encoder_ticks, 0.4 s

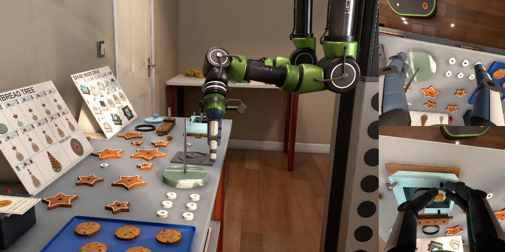R joints 8 -11 105 -34 -83 -98, 403 -316 936, 6 9 -99, -5 100 9, 12, tips 0 -15 146, 12 14 146, -12 14 147. L joints 3 -9 109 -40 -94 -102, 409 311 982, 0 0 -100, 5 100 0, 126, tips 0 75 145, 12 -74 147, -12 -74 147. Torso joints 816. Base. Camera 448 1317 1302, 3 -97 -25, -100 -3 1
2143,1919,3237,1662,1100,928,12,0,-15,146,12,14,146,-12,14,147,2087,1950,3288,1596,980,890,126,0,75,145,12,-74,147,-12,-74,147,816,0,0,2048

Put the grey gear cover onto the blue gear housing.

2144,1920,3264,1664,1078,911,13,0,-15,146,12,15,146,-12,14,147,2087,1950,3288,1596,980,890,126,0,75,145,12,-74,147,-12,-74,147,816,0,0,2048
